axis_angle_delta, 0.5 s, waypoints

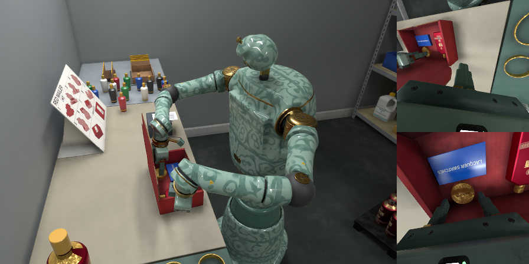R 502 -64 54, 10 -1 -100, 11 99 0, 68. L 522 268 177, -4 -42 -91, 43 81 -40, 0. Base. Camera 731 879 875, -33 -76 -56, -92 39 1

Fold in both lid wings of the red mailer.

right position: -1.3 -4.6 8.3; rotation: 0.72 -0.03 0.69 7.6
left position: 0.0 0.0 0.0; gripper: 0.0
